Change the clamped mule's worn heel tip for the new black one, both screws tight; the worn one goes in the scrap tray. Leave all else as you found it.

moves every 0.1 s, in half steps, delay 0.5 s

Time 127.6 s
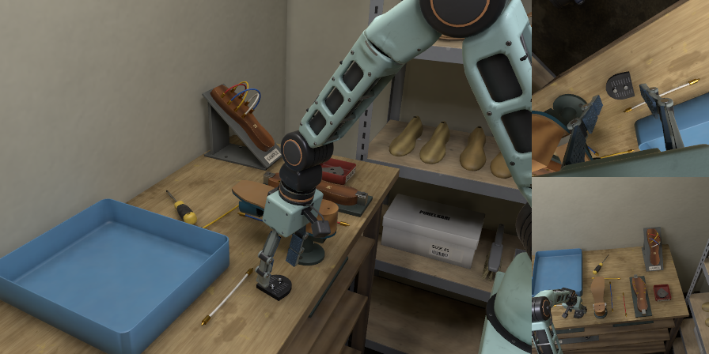C527 R506649448484598514434500425078e557513398

hold
hold
R502500500
R502500500500500500475
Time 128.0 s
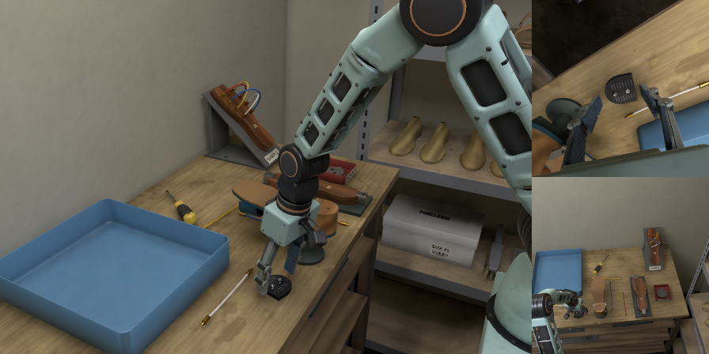C527 R505654449484598514434500425078e553516401

hold
hold
hold
hold
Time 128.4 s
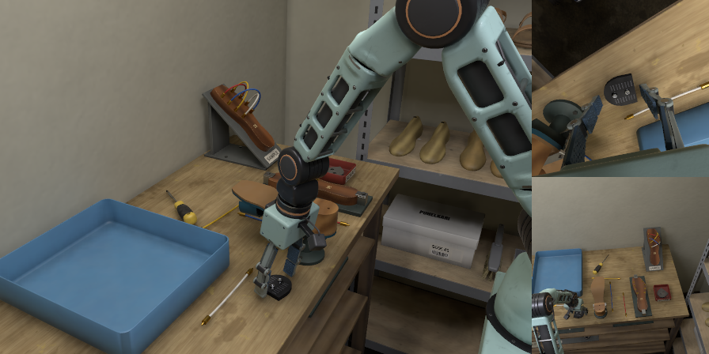C527 R505655449484598514434500425078e552516402

hold
R500500500500500500495
hold
hold
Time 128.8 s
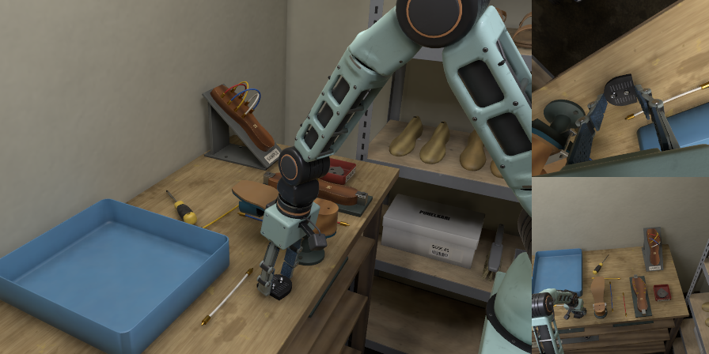C527 R505655449484598514434500425057e553516402

hold
hold
R500492500498502500500
R502478502498506500500
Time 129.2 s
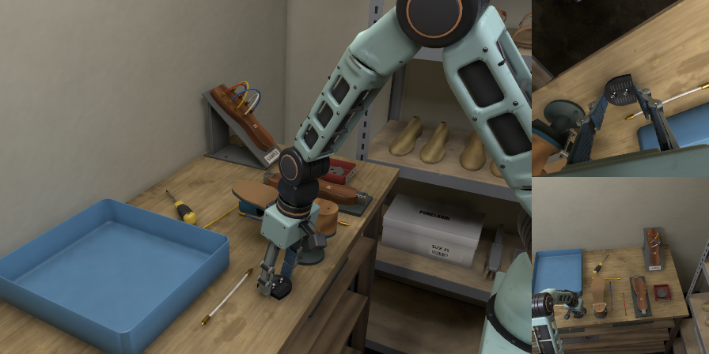C527 R505655449484598514434500425056e552516402

R506456506500514500500
R510434510500524498500
R514414514498536498500
R516398518498544498500
R518392520498546498500
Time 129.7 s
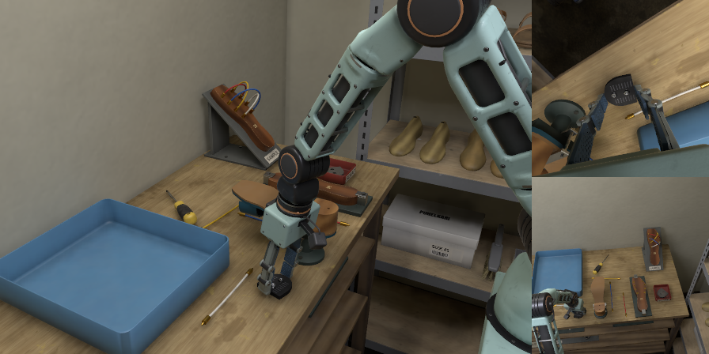C527 R506651450485598514431500428056e554515401

R520394522498548496500
R523406527498550496500
R529420533498552498500
R539444541500554498500
